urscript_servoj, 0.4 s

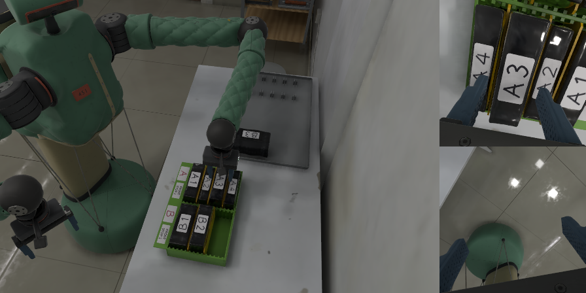R joints 108 92 -91 132 101 -103 60, 485 -499 234, 0 0 -100, -32 -95 0, 110. L joints 96 28 -96 106 94 -85 7, 714 -22 115, 0 0 -100, -95 -32 0, 57. Torso joints 524. Camera 1077 -668 1104, -33 58 -75, 86 50 1
servoj([1.8815, 1.6106, -1.5854, 2.3001, 1.7596, -1.7942, 1.0385]) # right
rq_move(0) # right
servoj([1.6702, 0.4826, -1.6805, 1.8484, 1.6321, -1.4797, 0.1170]) # left
rq_move(122) # left
set_torso([0.524])

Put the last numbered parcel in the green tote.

servoj([1.7053, 0.5497, -1.6634, 1.8806, 1.6687, -1.5092, -0.1039]) # left
rq_move(115) # left
